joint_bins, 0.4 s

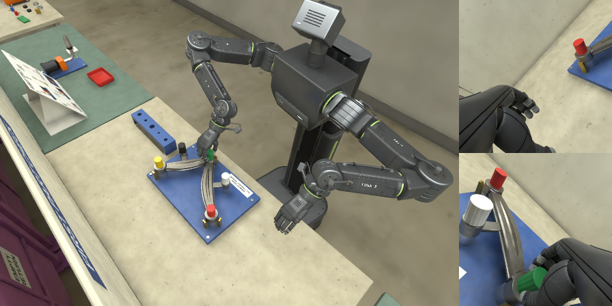R joints 107 32 -116 123 52 -66 94, 480 -54 107, 2 -1 -100, 99 16 2, 27, tips 12 18 104, 18 57 106, 3 58 105, -10 51 102, -24 53 92. L joints 137 91 -129 129 71 -68 42, 439 349 180, 0 0 -100, -100 -1 0, 52, tips 13 -7 105, 18 -71 106, 3 -72 106, -10 -72 102, -23 -74 92. Torso joints 709. Base. Camera 804 594 991, -35 -53 -77, -84 55 -1

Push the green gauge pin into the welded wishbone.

145 131 134 131 149 126 119 169 129 117 128 128 140 128 128 140 128 128 142 129 127 144 128 128 129 128 128 127 128 128 166 128 128 128 128 128 128 128 128 128 128 128 128 128 128 128 129 128 128 128
